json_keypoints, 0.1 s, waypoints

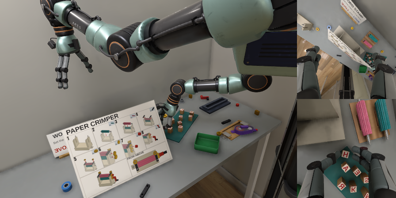R 419 -217 871, 37 14 -92, 68 -72 16, 28, tips 0 -23 146, 12 21 147, -12 21 147. L 639 41 1239, 0 0 -100, 0 -100 0, 126, tips 0 75 145, 12 -74 147, -12 -74 147. Base. Camera 132 526 1472, 37 -79 -48, -92 -38 -9
{"right": {"points": [375.2, -233.9, 981.1, 403.2, -200.1, 866.9, 435.4, -234.5, 874.6], "thumb": [0.0, -23.4, 145.6], "index": [11.5, 21.5, 146.8], "middle": [-11.5, 21.5, 146.8]}, "left": {"points": [639.1, 40.4, 1358.7, 638.8, -32.5, 1238.6, 638.8, 113.6, 1238.8], "thumb": [0.0, 75.1, 145.4], "index": [11.5, -74.1, 146.5], "middle": [-11.5, -74.1, 146.5]}, "base": [0.0, 0.0, 0.000]}

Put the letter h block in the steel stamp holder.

{"right": {"points": [375.3, -234.0, 979.3, 404.3, -199.9, 865.4, 436.6, -235.3, 873.4], "index": [11.5, 21.8, 146.9], "middle": [-11.5, 21.8, 146.9]}, "left": {"points": [639.1, 39.6, 1358.8, 638.9, -33.3, 1238.7, 638.9, 112.8, 1238.9]}, "base": [-0.4, 0.1, 0.000]}
